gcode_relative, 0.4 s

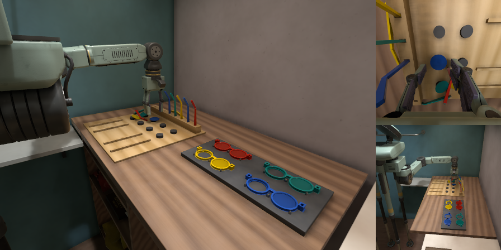R 678 314 866, 0 0 -100, -100 9 0, 55. Base. Camera 207 -403 1135, 64 67 -37, 73 -68 3

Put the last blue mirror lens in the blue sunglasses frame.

G91 G1 X-0.7 Y-0.8 Z-10.3
